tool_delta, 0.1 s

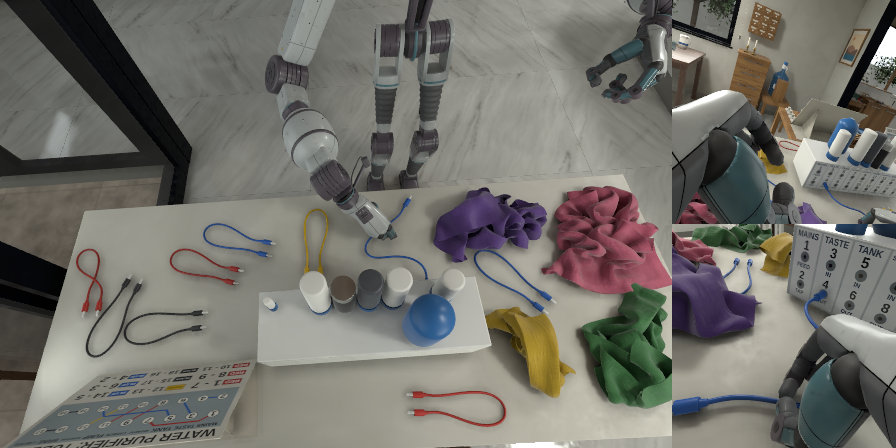R 102 964 446, 37 91 21, 48 0 -87, 0, tips 25 47 134, 28 65 137, 9 55 78. L 553 613 606, -78 56 -28, -21 18 96, 12, tips 24 -36 133, 26 -81 135, 9 -55 93. Base. Camera 970, -5 90 43, 100 5 0

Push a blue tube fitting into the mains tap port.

R470489486508501483500t503523486i505478483m500500500 L500500500500500500501t499500500i500500500m500500500 B500500500
